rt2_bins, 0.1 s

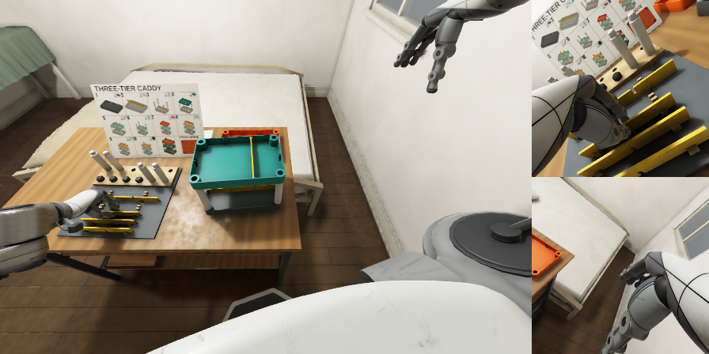R 443 -459 444, 0 0 -100, 95 -30 0, 104, tips 9 -10 133, 25 112 135, 6 113 135, -11 113 131. L 581 393 34, 10 -3 -99, -94 33 -10, 0, tips 17 -44 134, 25 -59 135, 7 -59 135, -11 -37 70. Base. Head -17 52. Camera 125 -22 626, 59 -18 -79, -30 -95 0

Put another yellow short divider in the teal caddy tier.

0 128 128 128 128 128 128 0 128 128 128 128 128 128 128 128 128 128 128 128 128 128 137 128 128 128 255 128 128 128 128 128 128 128 128 128 128 128 128 128 128 128 128 128
